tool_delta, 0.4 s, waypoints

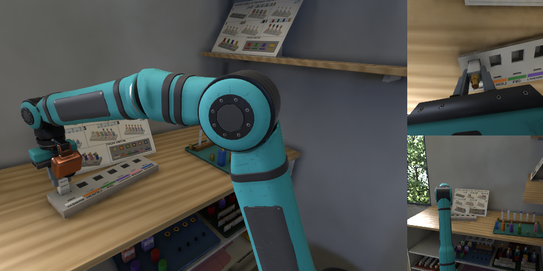R -428 412 567, 0 100 1, 60 0 80, 26. Camera 488, 2 38 92, 100 -5 0

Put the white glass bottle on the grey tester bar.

R500500505500500500474
